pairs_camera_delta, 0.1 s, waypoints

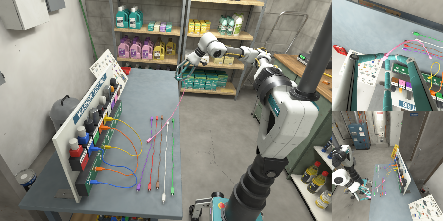R 73 -203 1220, -55 59 59, -29 53 -80, 4, tips 0 -19 197, 2 2 199, -4 1 200. Base. Camera 783, 6 -82 -57

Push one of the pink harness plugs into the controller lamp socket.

position x=+58 y=-47 z=-14 rotation rx=+1.1 ry=-11.5 rz=-8.9 grip=+56 thumb thumb_x=+0 thumb_y=+30 thumb_z=-12 index index_x=-43 index_y=-25 index_z=-29 middle middle_x=+45 middle_y=-25 middle_z=-30 | base forward=+0 left=+0 turn_left=+0.0
